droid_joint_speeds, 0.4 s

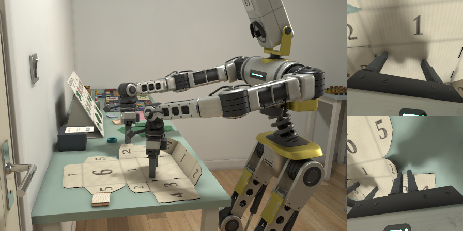R joints 73 23 -73 54 82 -82 29, 587 -157 52, 3 22 -98, -2 -98 -22, 13. L joints 82 12 -99 62 88 -76 32, 531 56 15, 0 0 -100, -33 -94 0, 90. Torso joints 404. Base. Camera 799 1145 497, -29 -93 -25, -96 29 3

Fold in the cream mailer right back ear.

[-0.13, 0.01, 0.22, 0.17, 0.16, 0.22, 0.04, 0.88, 0.00, 0.00, 0.00, 0.01, 0.00, 0.00, 0.01, 0.18, 0.000, 0.000, 0.000, 0.002]
